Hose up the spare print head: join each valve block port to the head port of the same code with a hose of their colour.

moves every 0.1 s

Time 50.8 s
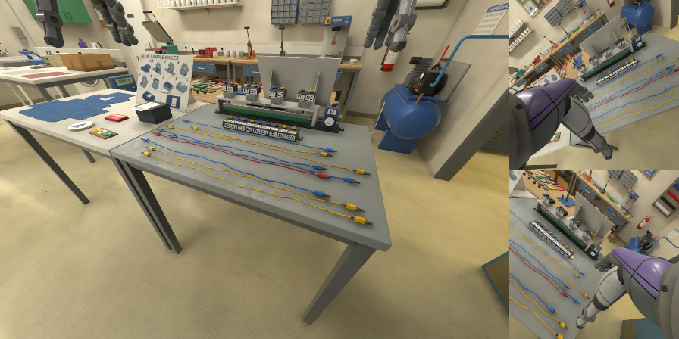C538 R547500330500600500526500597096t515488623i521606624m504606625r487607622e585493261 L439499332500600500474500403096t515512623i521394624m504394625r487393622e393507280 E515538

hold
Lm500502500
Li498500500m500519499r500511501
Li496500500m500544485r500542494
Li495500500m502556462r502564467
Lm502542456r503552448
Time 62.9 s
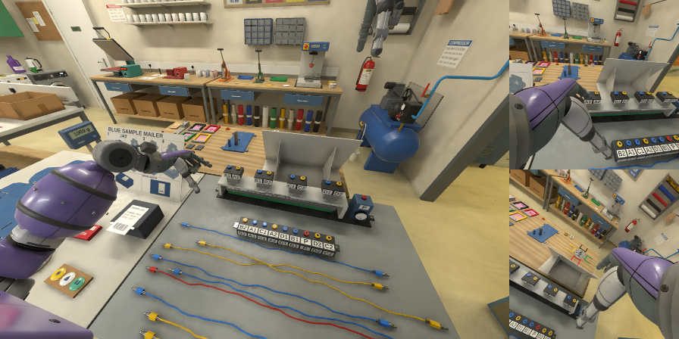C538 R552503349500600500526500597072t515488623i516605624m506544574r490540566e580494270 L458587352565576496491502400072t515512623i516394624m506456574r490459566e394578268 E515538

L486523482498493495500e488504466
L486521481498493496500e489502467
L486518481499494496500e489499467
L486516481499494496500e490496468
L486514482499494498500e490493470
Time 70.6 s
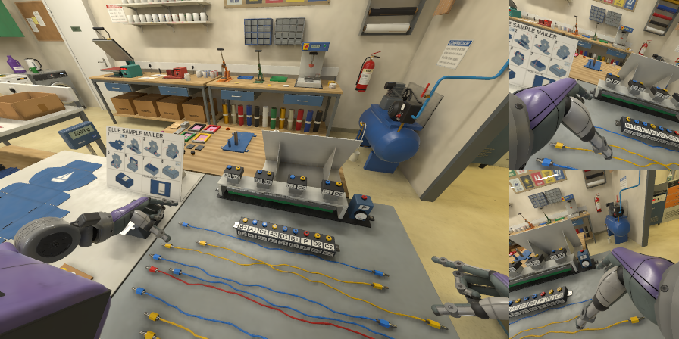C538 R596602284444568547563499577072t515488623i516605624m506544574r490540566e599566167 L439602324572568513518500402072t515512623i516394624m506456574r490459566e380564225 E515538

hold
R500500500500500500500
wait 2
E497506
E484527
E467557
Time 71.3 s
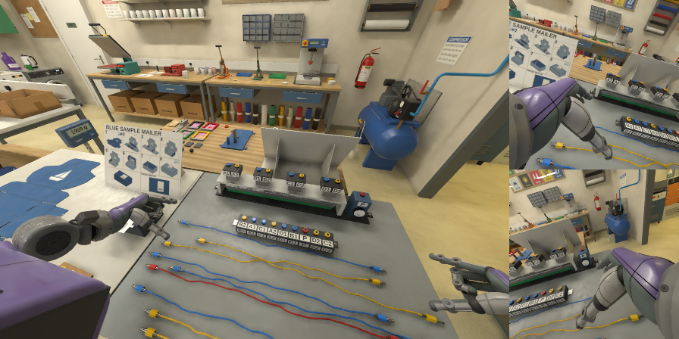C539 R595601285443568546562500578072t515488623i516605624m506544574r490540566e600565169 L437601323572568514519500402072t515512623i516394624m506456574r490459566e380563223 E514539

E452582
E448589
E458572
hold
hold
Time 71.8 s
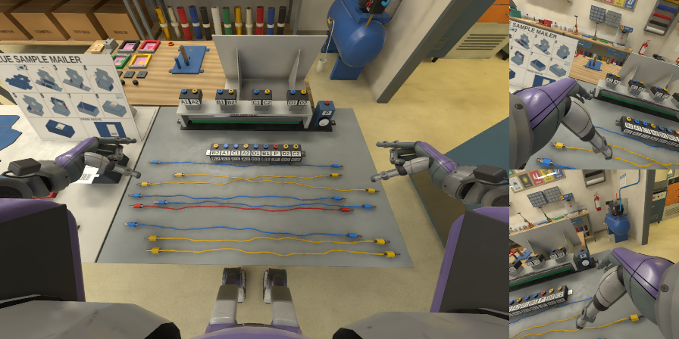C562 R579594311434568532543500590072t515488623i516605624m506544574r490540566e611558199 L417594313567568530541500409072t515512623i516394624m506456574r490459566e384555202 E501562

hold
hold
hold
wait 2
R503503493498499493500t500505501i500496501 L501503494498501507500t500495501i500504501
R506506487497497485500t500510501i500490501 L502506488496503514500t500490501i500510501
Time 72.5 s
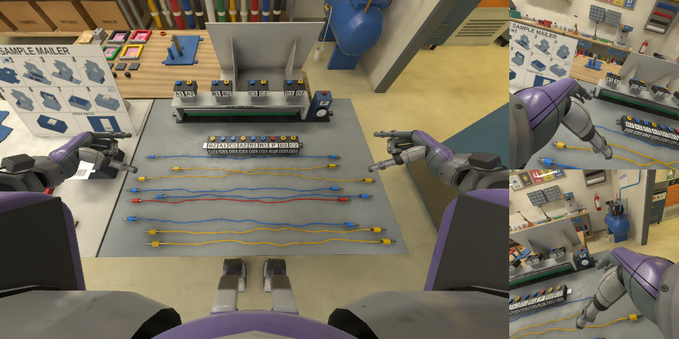C563 R579594311436571530541499591070t515489623i516604624m506544574r490540566e611557200 L417594311564571530541501409070t515511623i516395624m506456574r490459566e385555200 E500563

R508507484496496482500t500512501i500489501 L501507487495504517500t500488501i500511501
R508508484496495482500t500511500i499487497 L500508488495504518500t500489500i499513497
R509508486496495483500t500511494i499487489 L499508490496504518500t500489494i500513489
R510508487496496483500t500512487i501486483 L498508492496504517500t500488487i501514483
R511508487496496482500t500512483i501489486 L496509495495504517500t500488483i501511486
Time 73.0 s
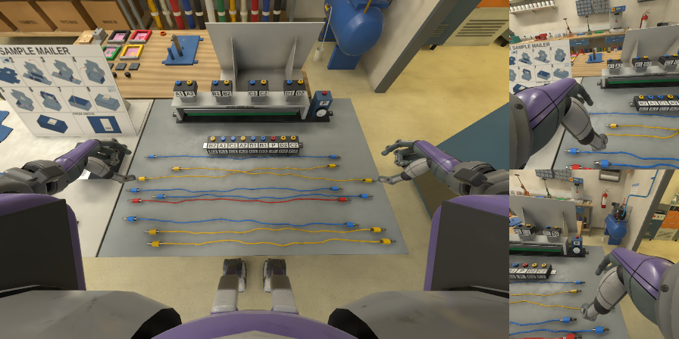C563 R585599302461590520533494594039t515508619i515581615m506544574r490540566e610554196 L415599304539590519534506406039t515492619i516419615m506456574r490459566e385554199 E500563

R512509488496495482500t501509487i502490492 L494509499495504517500t501491487i501510493
R513509490496495483500t501511493i501490498 L493509503495504517500t501489493i501510498e489493518
R515509491496496483500t501510498i500495500 L492509506495504518500t501490498i500505500e487492521
R515510491496496483500t500505499i500495500 L493509505495503518500t500495500i500505500e489494523
R515510490496496482500t500501500 L494509504496503517500t500499500i500503500e490492524
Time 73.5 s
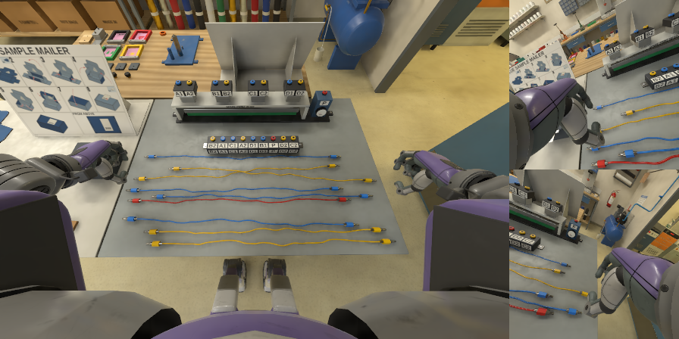C563 R592604297488599511523492597019t517523607i517570608m506544574r490540566e611552195 L411604305512599510525507404019t517477607i517430608m506457574r490459566e380551209 E500563

R515510490496495482500 L497510503496504517500
R514511489496495482500t500501500i500499500 L499511502495504517500t500499500
R514511489496496483500t501503500 L502511502495504517500t500497500
R514511488496496483500t501506498i501494498m500500499r500500499e499498497 L503511501496504517500t501495499i501506498m500500499r500500499
R513512488497496483500t500502500i500499500m501500500r500499500e498499496 L503511500496504517500t501498500i500501500m500500501r500501500e499504530
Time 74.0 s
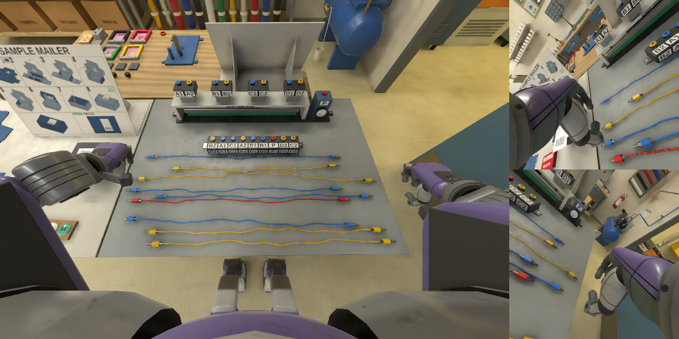C563 R603610290523597504511494599014t517526606i517567607m506543574r490540566e610550193 L409610306477597502516506401014t517475607i517434608m506457574r490459566e374545226 E500563

R511512487497496485500t500504499i501496499r500500499 L505512499496503515500i500499500e510531514
R509513484497496484500t500500501i500503501m500500501r500500501 L511513499495503516500t500500501m500500501
R507515481496496483500 L517516498495504516500t500499500
R503516477496496483500 L523517496495504517500r500499500
R499518472496496483500t500499500 L526519493495504517500t500500499
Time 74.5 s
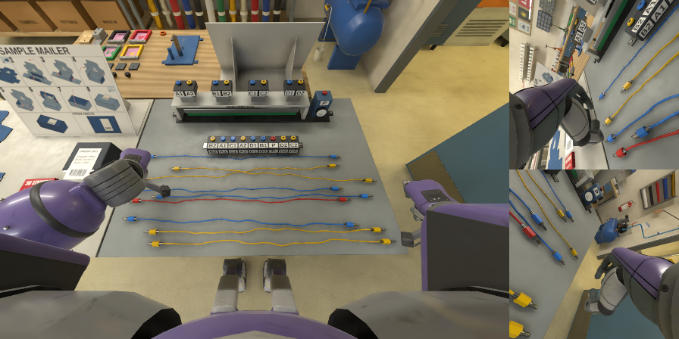C563 R608617280551586501502498600013t517528606i518567608m506543574r490540566e606553188 L414617305449586497508501400013t517473607i517433608m506457575r490460566e384568232 E500563

R495517471497497486500 L525517486496504514500
R492513474498497490500e480505482 L519513478498503510500
R490510478498498493500e484502484 L513511469498501507500
R490508483499499495500e487502488 L508509465498501504500
R491507486499499496500e487502488 L505507462499501503500
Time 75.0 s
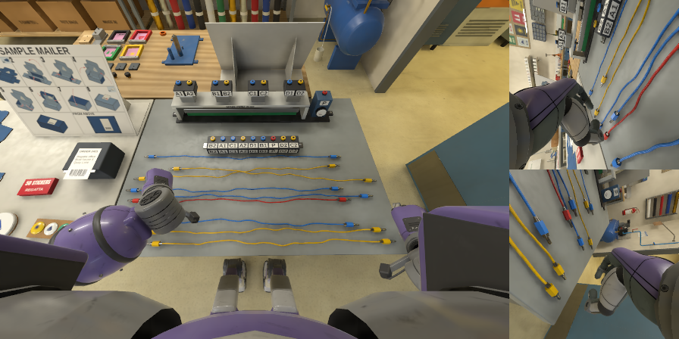C563 R605623268566576500498502600013t517527606i518567608m506543574r490540566e596556178 L423623294434575496504498400013t517473606i517433608m506457575r490459566e393578229 E500563

R492507487499499497500e486503490 L503507461499500503500
R493507488499499498500e488501490 L502507462499500503500
R494507489500500498500e489501491 L500507462
R495507490500500498500 L499507461499500502500
R495508491499500498500 L499507462499500502500
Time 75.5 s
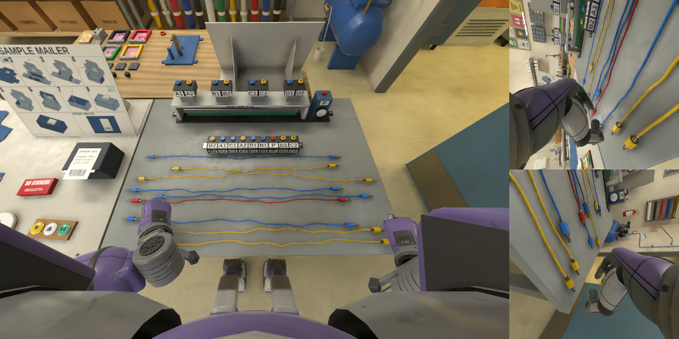C563 R601627261570572500497503600013t517527606i518567608m506543574r490540566e589557173 L424627271431572495503497400013t517473606i517433608m506457575r490459566e391574218 E500563

R496508492 L498508465
R497507493500500499500 L497508467500500501500
R498505495 L498506478
R499503498 L499503491
R500501500
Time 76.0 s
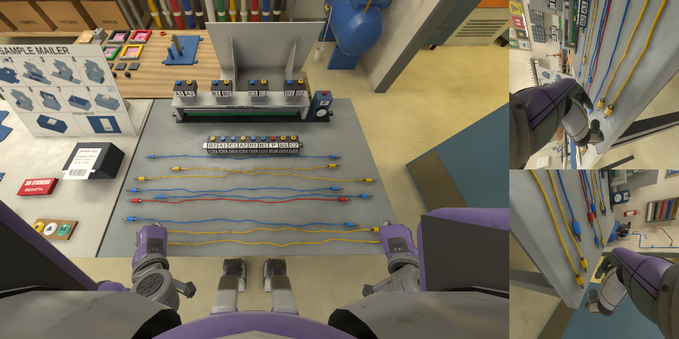C563 R599630258571570500497504600013t517527606i518567608m506543574r490540566e585558171 L423630257430571496503497400013t517473606i517433608m506457575r490459566e389571211 E500563

L500500500
hold
hold
hold
R500509500500501500500 L500509501500502500500
R500517500500502500500 L501518501500503500500
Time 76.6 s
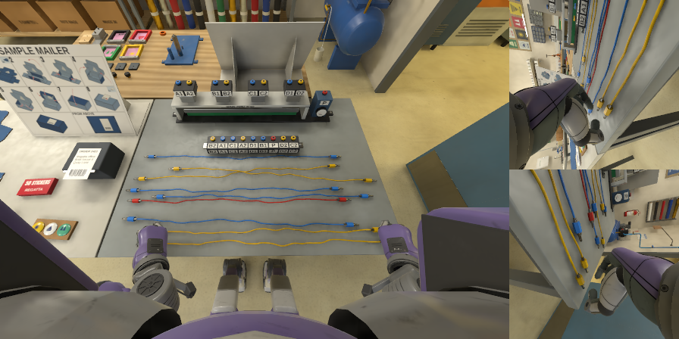C563 R599632258571571499497504600013t517527606i518567608m506543574r490540566e585559171 L422632257429571496502496400013t517473606i517433608m506457575r490459566e390571211 E500563

R500518500500502500500 L501518499
R499515498 L500515497500501500500
R500508491 L500508494
R500502485e497489491 L500502492
R500501488i500499500 L500500494
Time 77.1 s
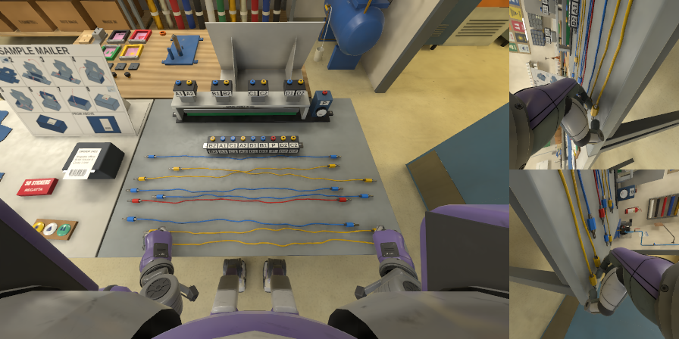C563 R599637255571571498499504600014t517527606i518568608m506543574r490540566e581561170 L423638256429571497500497400013t517473606i517433608m506457575r490459566e391572210 E500563

L500500499
R501502504 L500502505
R500504509 L500504509
R500505507 L500505507
R500505502 L500505502
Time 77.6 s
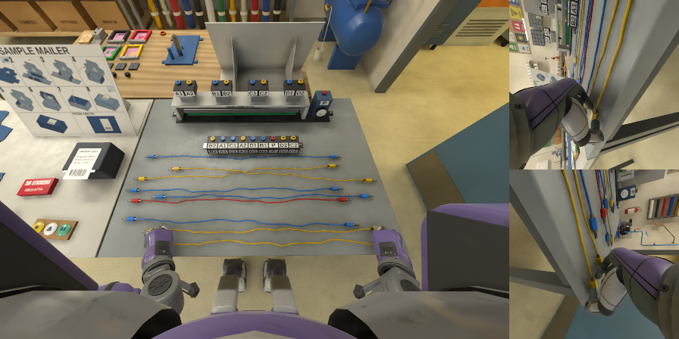C563 R599639256571570498499503600013t517527606i517567608m506543574r490540566e581562171 L423639257429571498500497400013t517473606i517433608m506457575r490459566e392573210 E500563

hold
hold
Rt500503500i500498500 L501502499499500500500t500498501i500502501
R499502499t500505500i500496500 Lt500495501i500504501
hold
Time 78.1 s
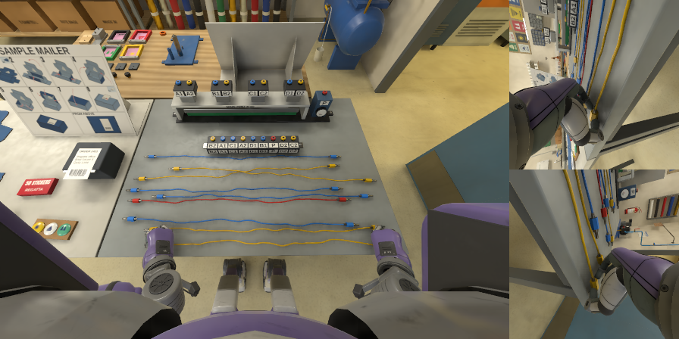C563 R599639256571570498499503600010t517529606i517566607m506543574r490540566e581563171 L423639258429570498500497400011t517471607i517434608m506457575r490459566e392573210 E500563

Ri500496501 L500503499i500505500
Rt500502500i500496501 Li501505500
Ri500495500 Li501505500
Rt500502500 Lt501498499i501505500
Rt500502500i500495500 Li501505500
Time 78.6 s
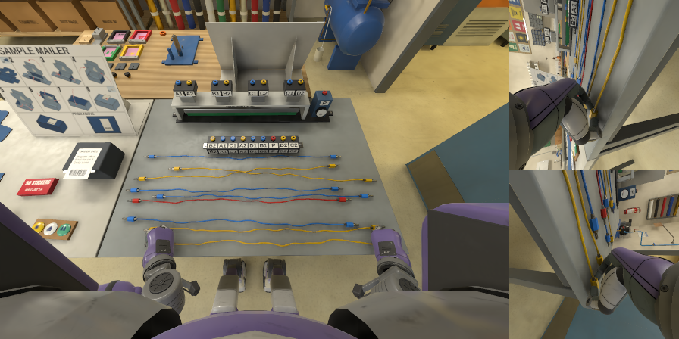C563 R599639256571570498499503600005t517533606i518562608m506543574r490540566e581563171 L423639258429571498500497400006t517468607i518437608m506457574r490459566e392573210 E500563

Rt500503500 Lt501497500
Rt500498500i500499500 Li500505500
Rt501503498i501496498m500500499r500500498 Lt500500499i500501500
Rt502508495i502492495m500500497r500500497 Lt501496497i501506497m500500498r500500498
Rt502511494i502489494 Lt501491495i502510495m500500497r500500497
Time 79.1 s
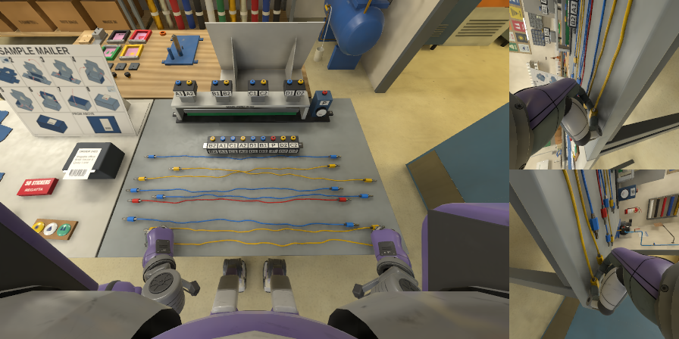C563 R599639256571570498499503600003t517534606i518560607m506543573r490540565e581563171 L423639258429571498500497400003t517466606i518439607m506457574r490459566e392573211 E500563

Rm500500497r500500497 Lt501490495i502511495m500500497
Rt502511495i502490496m500500497r500500497 Lt501489495i502511495m500500497r500500497
Ri502490496m500500497 Lm500500497r500500497
Rm500500497r500500497 Lm500500497
Rt501511494i501489495m500500497 Lm500500497r500500497
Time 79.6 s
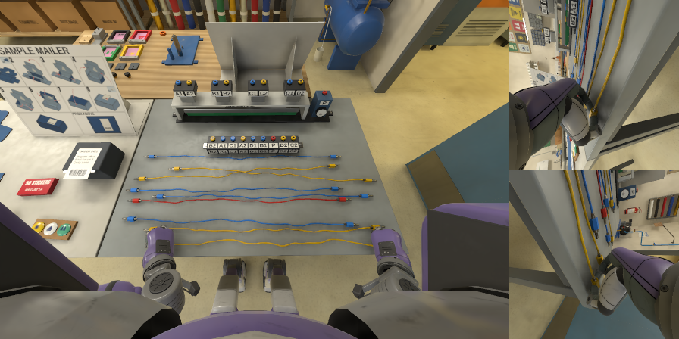C563 R599639256571570498499503600001t518535606i519559607m506543568r490540561e581563171 L423639258429571498500497400002t517466606i518439607m506457569r490459561e392573211 E500563

Rm500500497r500501497
Lt502487493i503514494m500500497r500499497
Ri502489495m500500497r500501498 Lt502483490i503517491m500500497r500499497
L501503497m500500497
Rm500501498r500501498 L501504495t503482490i501516491m500499498r499499498
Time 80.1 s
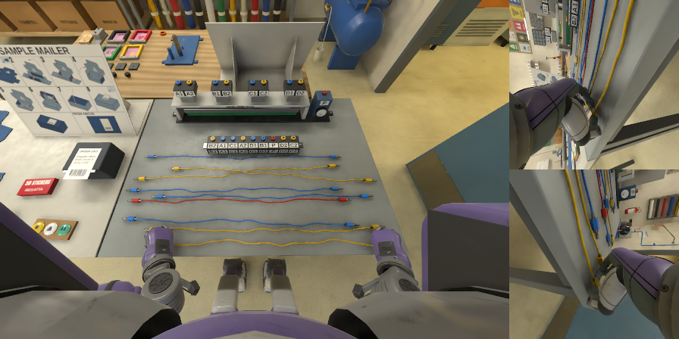C563 R599639256571571498499503600002t517535606i518559607m506543564r490541557e581563171 L422639258429571498501498400001t517465605i521441606m506457565r490458557e392573211 E500563

L501504494t503484491
hold
hold
hold
R499491503 L500490505t501486493i503515492m500499499r500499500
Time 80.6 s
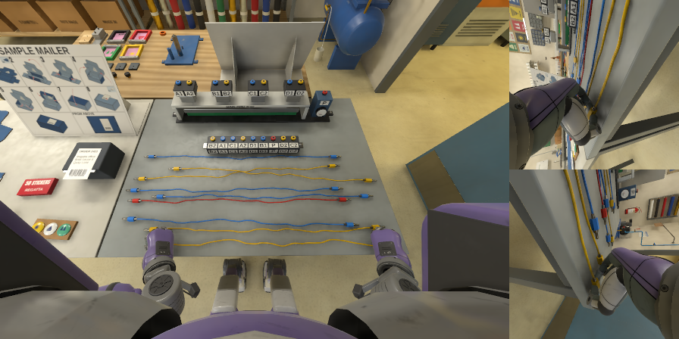C563 R599639256571571498499503600002t517535606i518559607m506544563r490542556e581563171 L423639257429571498500497400000t518464605i518441607m506456564r489458556e392573210 E500563

R497479508500499501500 L500479515500500500500t501488493i503514492
R495473521500499501500t501510495i502491496m500501499r500501500 L499474532501499499500t501490494i503512493
R495475532499500501500t501506497i501495498e520511521 L498475546501499498500t500494497i501508496m500500499r500500499
R495478545499500502500t501505497i501496498e523522534 L497477554501499498500t500497499i500505497
R494479554500499502500e521530544 L496478558501499498500
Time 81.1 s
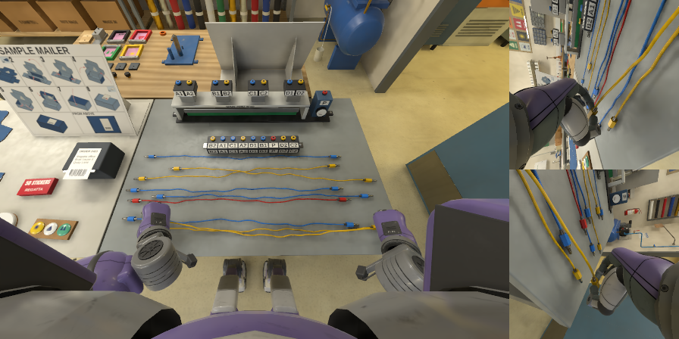C563 R597628270569572498498504600003t518535606i519559607m506545562r490543556e589566180 L422627275431572497502498400001t517465605i519442607m506455562r489457555e390574219 E500563

R493478558500499503500e517533552 L496478556502499498500
R493477557499499503500e514532557 L495477552502499497500r500500501
R491471556499499504500i500495498e511528561 L493472548502498496500
R489467554499499505500i500496498e507523564 L491468545503498496500
R487460549499499507500i501495498 L489461542504497495500m500500501
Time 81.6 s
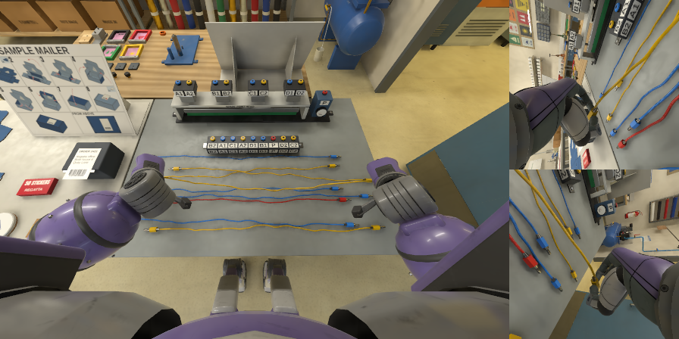C563 R593615297565576498497505600003t518534606i518559607m506545562r490543556e596582211 L420615301435576497504500400002t517465606i519442607m506455562r489457556e391577235 E500563

R485456543498498508500i501496498 L487457540504496493500
R484450538498498510500 L487451539505496491500e496489528
R483448532498497512500 L489449536506495489500e498490529
R483446522497497515500 L495447532508493486500e504495531
R483447515496496518500e504482556 L501448528510492484500
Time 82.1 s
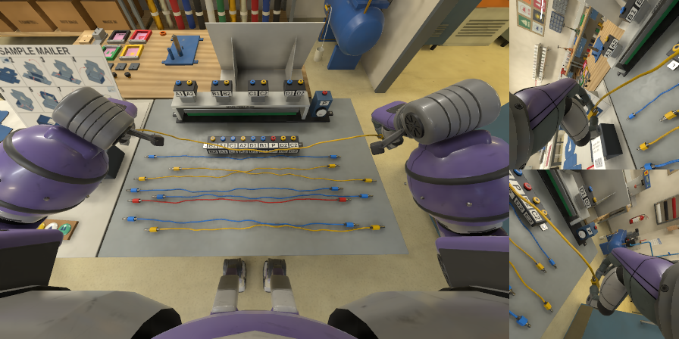C563 R583587319548588497491509599003t518534606i519559607m506545562r490543556e595584246 L414587324451587501516509402002t517465606i519442607m506455563r489457556e391573251 E500563

R484457525495496519500t500506497i501494498e512469550 L506458524510491483500
R487468540495496519500t500508496i501493497e512464547 L511469525510491483500
R487480553496496519500t500509496i501492496e510463541 L512481538509491484500
R487491557496497517500t501510495i501491495e507465534 L511491551508492485500t500495498
R487497555497497518500t501511494i502490494e497474530 L512497558509492484500
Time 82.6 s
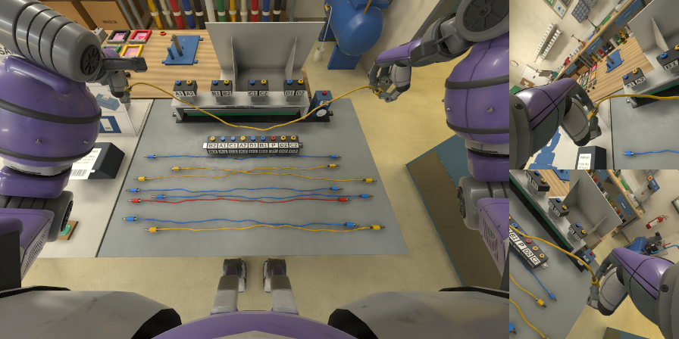C563 R574572340517598490479513597003t517534606i518559607m506545562r490543556e600566270 L421572343479597510535517408002t517465606i519442607m506455563r489457556e402575268 E500563

R483503550497497520500t501512494i502489494e484489529 L513502560510491483500t500494497i501506497
R469510541496496522500t501513493 L512506555511490482500t500492496i501507496
R455514530496496522500 L509508547512490481500t501491496i501509496
R444516519496496520500 L504507538512490481500t501490496i501510495
R442516509497497517500 L500505526510491484500t501489495i502511494
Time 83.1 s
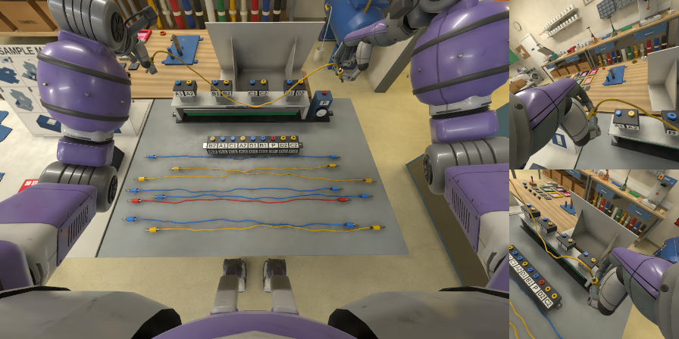C563 R554576358481596482467511594002t517535606i518559608m506545562r490543556e587565284 L427574371510596527557517420002t516465606i518442607m506455563r489457556e417577280 E500563

R439516502497497516500t501511495i502490495 L498505518509492486500
R439516497497497515500t501510495i502491495 L497505513508493488500t501488494i502512493
R439517495497497514500t501506497i501495497 L496505511508493488500t501492496i501509495
R441519494497498513500 L497505511508494488500t500495498i501506497
R443523495497498513500 L498508512507494488500
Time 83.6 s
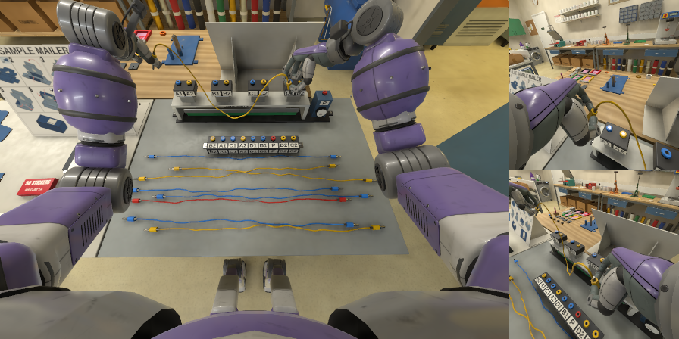C563 R520584357457587474459507591002t518535606i518559607m506545562r490543556e571575285 L427576379528586543571512430001t516465606i518442607m506455563r489457556e422581279 E500563

R444529496497497513500 L500510513506494488500
R448535497497497512500i501494497 L502514515506494489500
R451540497497498512500e484510494 L505517518506494490500
R458543499498498511500t500508497i501493497e495503497 L507518519506494491500
R468545501498499509500t501509496i502491496e492502499 L508518519505495492500i502507496
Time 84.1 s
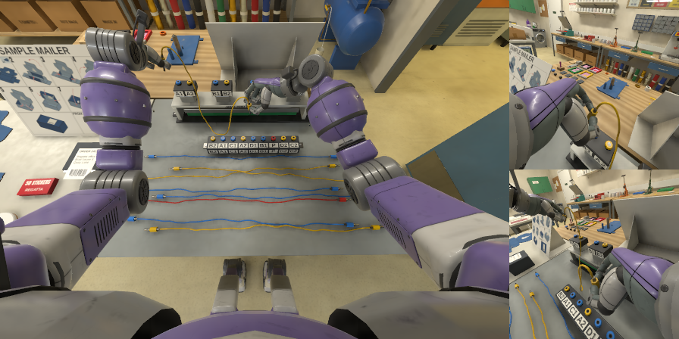C563 R492603356441574467453502588002t518535606i518559607m506545562r490543556e560582283 L429583389539573555579503439002t516465606i518442607m506455563r489457556e430583280 E500563

R478539501499499507500t501510495i502490495e485504499 L508518516504497494500t501493497i502508495
R485530501499500505500t501511494i502489494e485503499 L506513512503498496500t501494498i501507496
R492517501t501513493i502488493 L503507506t501495498i501506497
R498506500 Li501506497
R501501500t501511494i502490494
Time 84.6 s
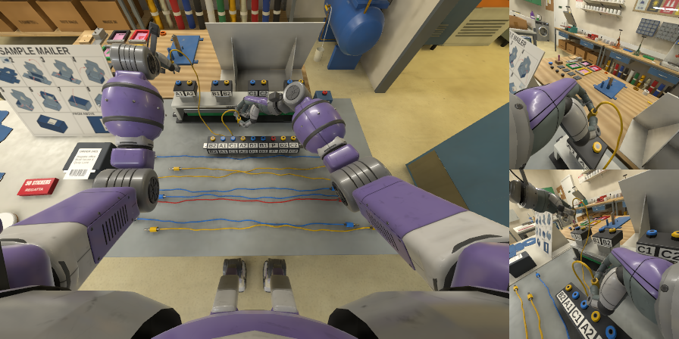C563 R484616356436568465453500588002t517535607i518559608m506545562r490543556e554583283 L432589394542568560582501442002t516465606i519442607m506455563r489457556e434584281 E500563

Rt500507496i501493496
Rt500506497i501495497
hold
Rt501506497
L500500500500500499500
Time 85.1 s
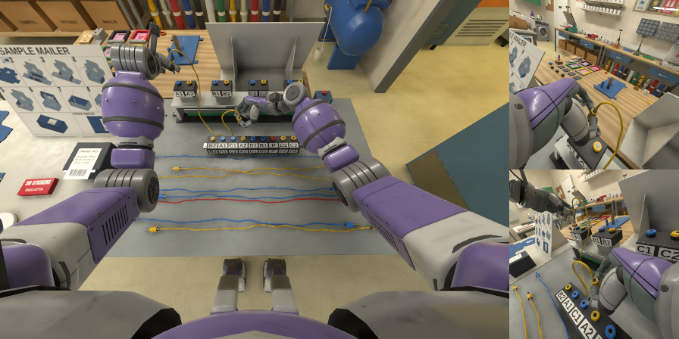C563 R484616356436568465453500588002t517535607i518559608m506545562r490543556e554583283 L432589394542569560582501442002t516465606i519442607m506455563r489457556e434584281 E500563

hold
hold
R503504491502500499500 L511503499504499497500e499505494
R506507483503500498500 L522506498507499493500e501510488
R506510481503500497500 L523510496507499493500e504512487
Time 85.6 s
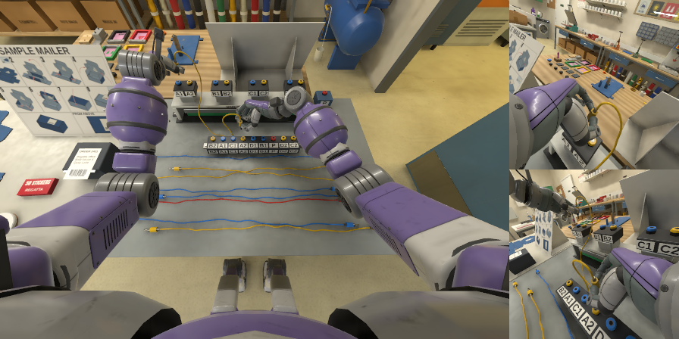C563 R486618353437570467453499588003t518535607i518559607m506545562r490543556e557586279 L436590394545563563582499443002t516465606i519442607m506455563r489457556e434586278 E500563

R505510485 L518511497506500494500e503509488
R502511491501499499500 L510512498504500496500e499506491
R501509497 L503509500e496502495
R500509499 L500509500e496501497
R500507500 L500507499
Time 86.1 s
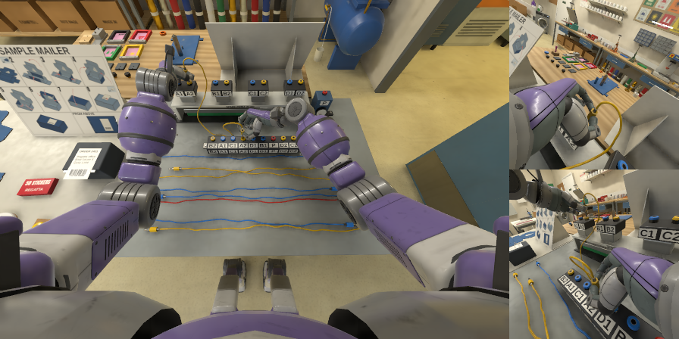C563 R487623348438572468452498588003t518535607i518559607m506545562r490543556e559589275 L441595393548556567582497443002t516465606i519442607m506455563r489457556e433589274 E500563

R500505500 L500505499
hold
Lt500493497i501508495
Lt500492497i501509495
Lt500490496i501510494
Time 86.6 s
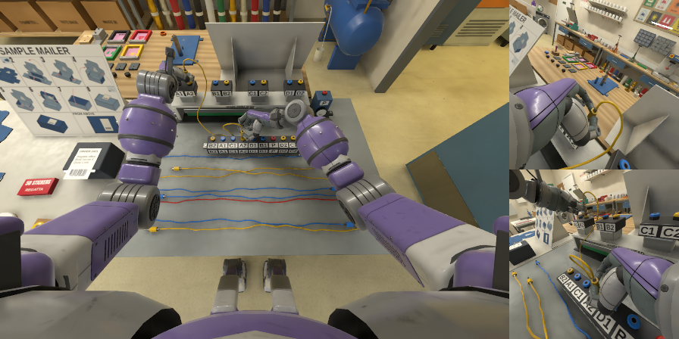C563 R487624348438572468452498588003t518535606i518559607m506545562r490543556e558589275 L441596393548556567582498443002t516465606i519442607m506455563r489457556e433589274 E500563

Ri501494497 Lt500492497i501509495
Ri501494498 Lt501491496i502510494
Lt501489495i502511493
Rt500506497 Lt501488495i502512493
hold
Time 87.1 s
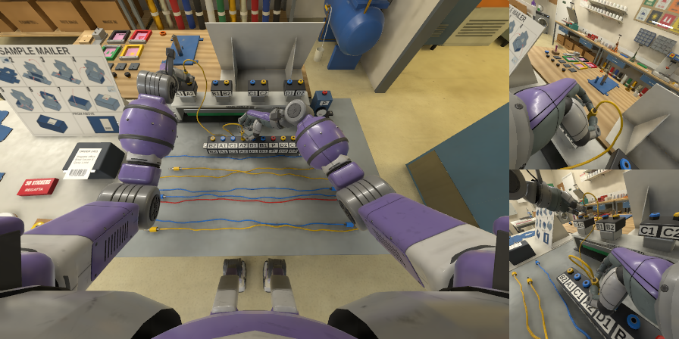C563 R487624348438572468452498588003t518535606i518559608m506545562r490543556e558589275 L441596393548556567582497443002t516465606i518442607m506455563r489457556e433589274 E500563

hold
Li503513492
hold
hold
R500501500t500507497i501493497m500500501 L500501500t501486493i503515490
R500503499t501511494i502489494r500500501 L500503499t503478487i505521484
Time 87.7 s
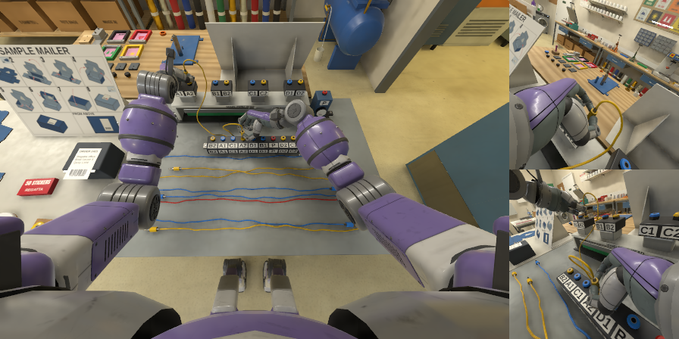C563 R487624348438572468452498588002t518535606i518559608m506545563r490543556e558589275 L441596393548556567582497443001t516465606i519442607m506455563r489457556e433589274 E500563

R501504499t501513493i502488493 L501504499t504475484i506523481
R501505498t501515491i503486491 L501505499i505524481
Rt502518489i504483489r500500499 L501505499500500500500
Rt502520488i504481487 L500504499
Rt503522486i505479485 Li505524480
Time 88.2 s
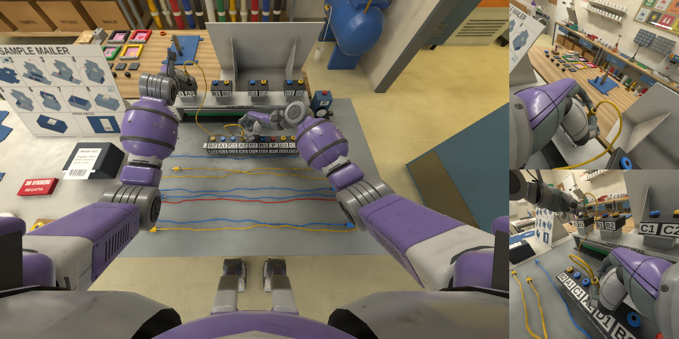C563 R487625348438572468452498588002t518535606i519559608m506545563r490543556e558589275 L442597393548556567582498443000t516464606i519442608m506455563r489457556e434589273 E500563

Rt503524484i505477483
Rt503525483i505476482
L500502499
R499504500i505476481 L500504499
R499506500 L500506499
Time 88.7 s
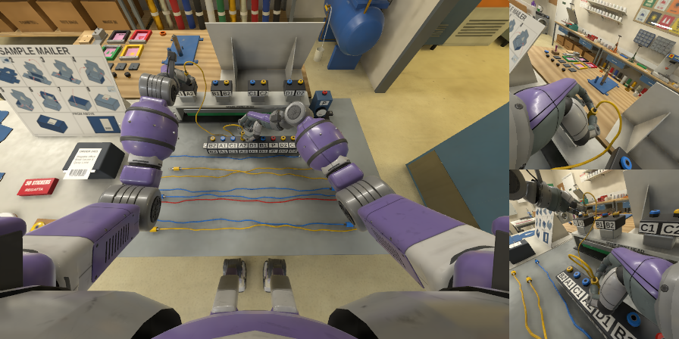C563 R487626348438572468452498588002t518535606i519559608m506545563r490543556e558589275 L442597393548556568582498443000t516464606i519442608m506455563r489457556e434589273 E500563

R499506500 L500508499
R499507499 L500509499
R499507499 L500509499
R499507499
hold
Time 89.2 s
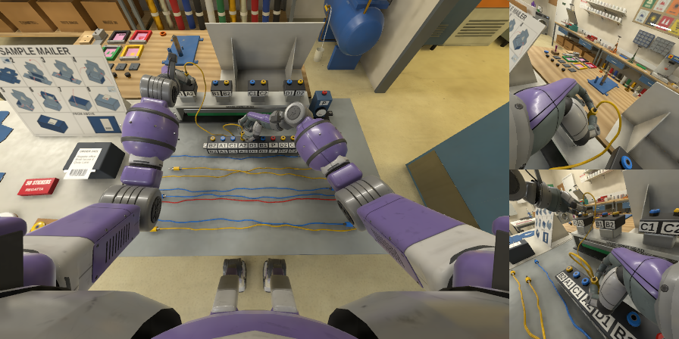C563 R487626349438572469452498588002t519536606i519559608m506545563r490543556e557589275 L442598393548555568582499443000t516463606i519441608m506455563r489457556e434590273 E500563

hold
L500507498
hold
L500507499
L499508500
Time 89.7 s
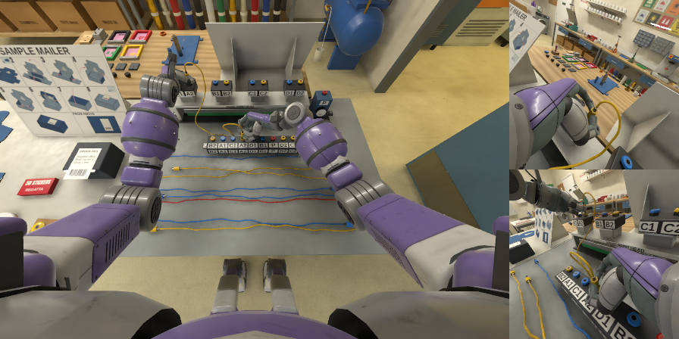C563 R487626349438572469452498588002t519535606i519559608m506545563r490543556e557589275 L442597393548555568582499443000t516463606i519441608m506455563r489457556e434590273 E500563

L498508500t504477485i505525479
L497508500
L497508498
L498508496
L499508498
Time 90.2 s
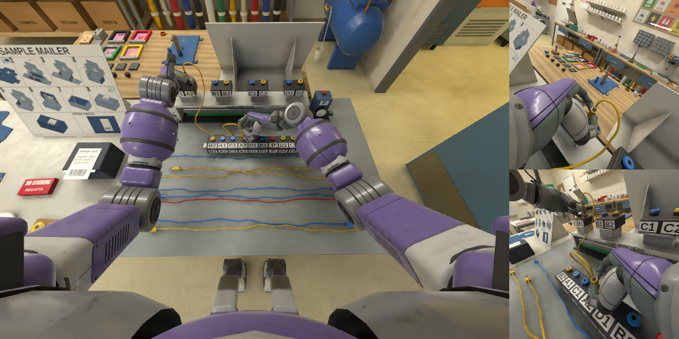C563 R487626349438572469452498588002t519535606i519559608m506545563r490543556e557589275 L441598393548555568582499443000t517464606i519441608m506455563r489457556e433590273 E500563

L500508499
L501508499
L500508499
hold
hold
